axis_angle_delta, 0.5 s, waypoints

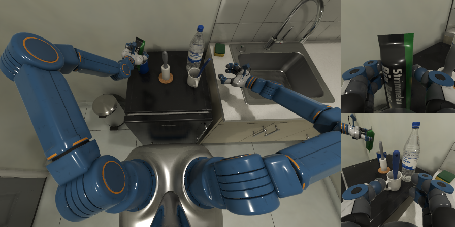R 531 -304 215, 68 69 -26, 71 -71 -2, 44, tips 0 -34 116, 15 33 117, -15 33 117. L 676 154 235, 91 -24 -32, -33 -91 -24, 43, tips 0 33 115, 15 -33 117, -15 -33 117. Camera 41 -2 803, 41 -1 -91, -3 -100 0

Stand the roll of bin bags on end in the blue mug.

right position: 0.0 0.0 0.0; gripper: 4.4; thumb: 0.0 0.0 0.0; index: 0.0 0.1 0.0; middle: 0.0 0.0 0.0
left position: 6.8 1.4 0.3; rotation: -0.59 -0.57 0.57 29.3; gripper: 2.9; thumb: 0.0 -2.2 -1.1; index: 0.0 1.9 -0.7; middle: 0.0 2.0 -0.8
